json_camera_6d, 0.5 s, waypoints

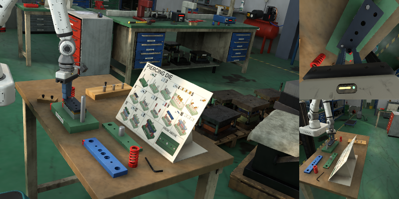R -377 -20 1442, -11 92 37, -30 32 -90, 21. Base. Camera 652, 11 -92 -37
{"arm": {"position": [-0.377, -0.020, 1.442], "rotation": [0.948, 0.206, -0.244, -0.301, 0.324, -0.897], "gripper": 0.021}, "base": [0.000, 0.000, 0.000]}

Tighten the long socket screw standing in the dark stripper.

{"arm": {"position": [-0.377, -0.021, 1.442], "rotation": [0.994, 0.113, 0.004, -0.039, 0.369, -0.929], "gripper": 0.000}, "base": [0.000, 0.000, 0.000]}
